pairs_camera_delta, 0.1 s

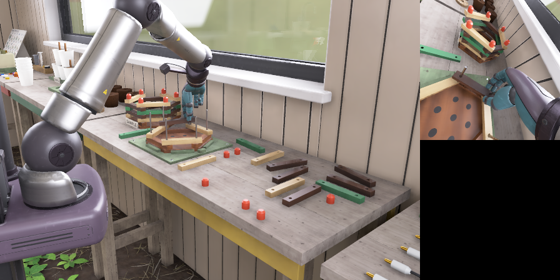R -73 -79 1325, -2 96 27, -20 -27 94, 18, tips 16 32 125, 22 66 125, 3 65 125, -10 40 66, -22 39 60. Base. Camera 422, -1 -95 -32

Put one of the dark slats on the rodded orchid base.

position x=-1 y=-41 z=-14 rotation rx=+0.0 ry=+0.0 rz=-0.1 grip=+11 thumb thumb_x=+0 thumb_y=-8 thumb_z=-1 index index_x=+0 index_y=+6 index_z=+0 middle middle_x=+0 middle_y=+6 middle_z=+0 ring ring_x=+0 ring_y=+1 ring_z=+0 little little_x=+0 little_y=+0 little_z=+0 | base forward=+0 left=+0 turn_left=+0.0
